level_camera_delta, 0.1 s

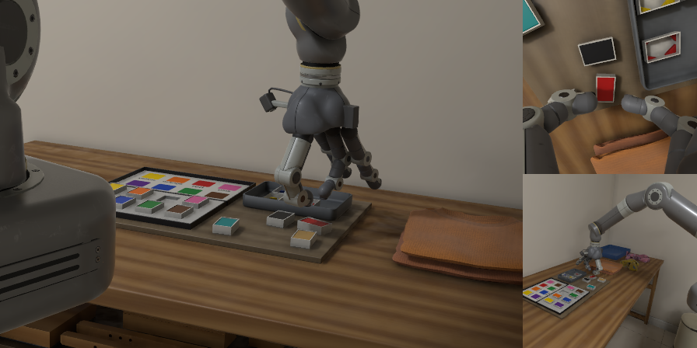R 99 318 1156, 4 100 4, 63 -6 77, 28, tips 0 -27 158, 30 125 157, 0 24 160, -30 119 162. Camera 374, 1 24 97, 100 -6 0

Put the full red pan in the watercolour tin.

R499501500500500500501t500500500i500500500m500500500r500503497
